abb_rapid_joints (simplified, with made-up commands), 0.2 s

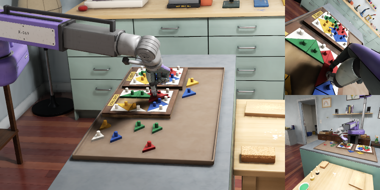R joints 24 84 178 37 -90 -99, 667 -152 56, 0 1 -100, 29 96 0, 0, tips 15 39 122, 16 62 122, 7 33 73, -8 29 66, -17 31 58. Torso joints 701. Base. Camera 631 -1771 688, -1 93 -37, 100 -2 -6
MoveAbsJ [23.8,84.3,177.8,36.9,-89.9,-99.0], v10, fine, tool0;
g_MoveTo 0.0;
Set_thumb [14.6,39.3,121.9];
Set_index [15.9,61.6,122.1];
Set_middle [7.3,32.9,72.8];
Set_ring [-8.0,28.7,65.9];
Set_little [-17.2,30.6,58.2];
Set_torso [701.4];
Set_base [0.0,0.0,0.0];

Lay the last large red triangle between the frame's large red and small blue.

MoveAbsJ [23.8,84.3,177.8,36.9,-89.9,-98.9], v10, fine, tool0;
Set_thumb [16.6,48.3,118.9];
Set_index [16.7,55.2,121.2];
Set_middle [7.4,32.9,72.5];
Set_ring [-8.0,29.7,64.0];
Set_little [-16.7,30.6,58.8];
Set_base [0.1,0.1,0.0];
